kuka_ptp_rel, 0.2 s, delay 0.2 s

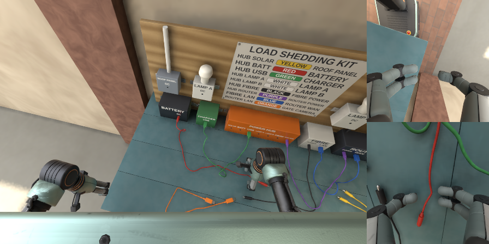R joints -14 9 98 9 -84 12, 332 -287 6, 0 0 -100, 98 -18 0, 36, tips 0 -27 129, 12 26 130, -12 26 131. L joints -32 32 119 27 -84 -74, 257 342 78, 0 0 -100, -1 100 0, 36, tips 0 27 130, 12 -26 130, -12 -26 131. Torso joints 910. Base. Head 0 58. Camera 120 1 817, 52 0 -85, 0 -100 0

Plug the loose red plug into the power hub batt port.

R: PTP_REL {A1 -0.45, A2 0.65, A3 2.90, A4 0.59, A5 -2.38, A6 0.64}
R: GRIP(36.1)
L: GRIP(35.7)
